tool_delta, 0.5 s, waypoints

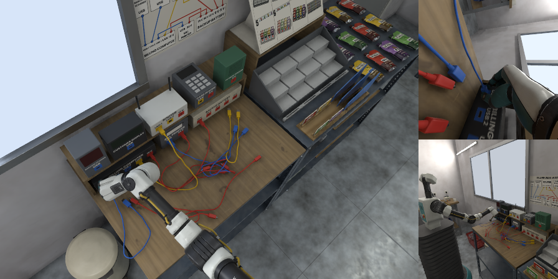R -332 1100 426, -51 73 46, -71 -6 -70, 2, tips 18 36 123, 16 61 126, 7 45 63, -10 44 56, -22 42 50. Base. Camera 1967, 4 86 51, 100 -5 0

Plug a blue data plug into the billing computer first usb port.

R494490506500500500498t502532485i507463480m500500500r500500499l500500500 B500500500
